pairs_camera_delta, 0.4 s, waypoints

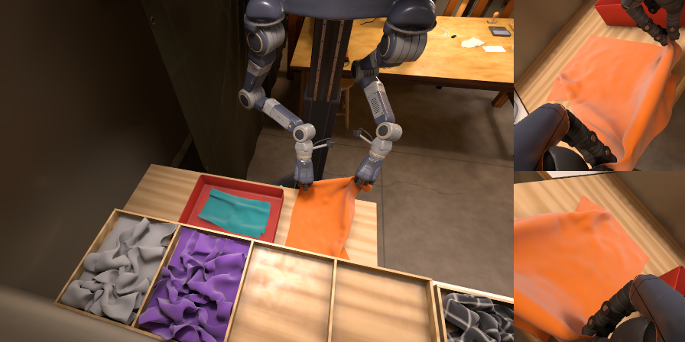R 211 60 1108, 7 55 84, -1 84 -55, 0, tips 14 39 125, 25 49 125, 7 52 126, -10 43 56, -22 42 51. L 424 45 1078, 10 57 82, 60 -69 41, 0, tips 16 -38 125, 25 -48 125, 7 -51 127, -10 -43 56, -22 -41 51. Base. Camera 1017, -7 -60 -80

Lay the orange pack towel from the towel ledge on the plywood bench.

R: position x=+12 y=-15 z=+47 rotation rx=+3.6 ry=-0.3 rz=-0.5 thumb thumb_x=+7 thumb_y=+47 thumb_z=-29 index index_x=-9 index_y=-22 index_z=-12 middle middle_x=-3 middle_y=-22 middle_z=-14 ring ring_x=+0 ring_y=-1 ring_z=+0 little little_x=+0 little_y=+0 little_z=+0 | L: position x=+13 y=-13 z=+53 rotation rx=+3.5 ry=+2.5 rz=-1.1 thumb thumb_x=+5 thumb_y=-45 thumb_z=-27 index index_x=-9 index_y=+21 index_z=-11 middle middle_x=-4 middle_y=+24 middle_z=-17 ring ring_x=+0 ring_y=+0 ring_z=+0 little little_x=+0 little_y=+0 little_z=+0
